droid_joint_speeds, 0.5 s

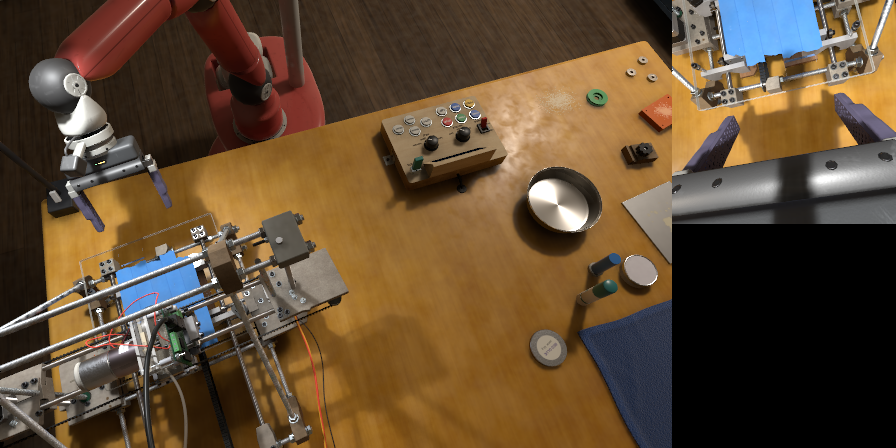R joints 50 8 11 75 22 72 -47, 508 -273 142, 55 4 -83, 9 -100 0, 108. Torso joints 188. Camera 928 -44 833, -38 13 -91, 31 95 1

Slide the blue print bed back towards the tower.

[-0.04, 0.03, 0.01, 0.14, -0.02, -0.16, -0.01, 0.02, 0.000]
